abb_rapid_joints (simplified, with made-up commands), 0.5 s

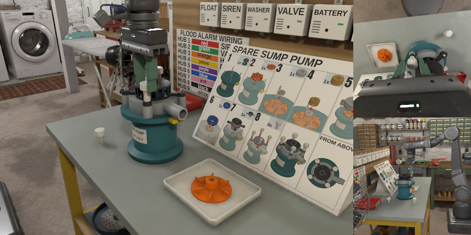R joints 16 19 77 0 84 165, 473 -182 213, 0 1 -100, 0 100 1, 36. Torso joints 382. Base. Camera 156 -691 396, 57 72 -41, 78 -62 -1
MoveAbsJ [15.5,19.0,77.0,0.3,84.0,164.7], v10, fine, tool0;
g_MoveTo 35.9;
Set_torso [381.8];
Set_base [0.0,0.0,0.0];

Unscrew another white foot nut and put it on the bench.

MoveAbsJ [15.6,19.0,76.9,0.3,83.9,161.6], v10, fine, tool0;
g_MoveTo 20.9;
Set_base [0.0,-0.1,0.0];
